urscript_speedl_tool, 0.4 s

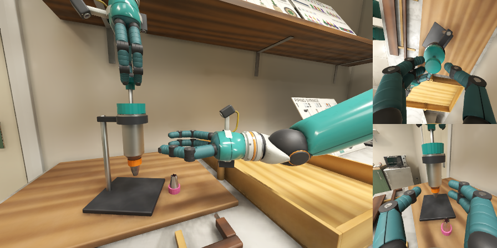R -32 83 276, -99 1 11, 11 0 99, 54, tips 0 -36 146, 12 35 146, -12 35 146. L -119 -55 288, 3 100 -1, -45 3 89, 38, tips 0 27 145, 12 -28 147, -12 -27 147. Base. Head -10 8. Camera 225, 0 14 99, 100 0 0

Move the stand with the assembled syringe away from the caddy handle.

speedl(in_tool([0.000, 0.000, 0.000, 0.00, 0.00, 0.00]), a=5) # right
rq_move(145) # right
set_thumb([0.000, 0.000, 0.000]) # right
set_index([0.000, 0.000, 0.000]) # right
set_middle([0.000, 0.000, 0.000]) # right
speedl(in_tool([0.000, 0.000, 0.000, 0.00, 0.00, 0.00]), a=5) # left
rq_move(102) # left
set_thumb([0.000, 0.029, 0.000]) # left
set_index([0.000, -0.026, 0.000]) # left
set_middle([0.000, -0.027, 0.000]) # left
set_base([0.000, 0.000, 0.000])
set_head([0.00, 0.00])
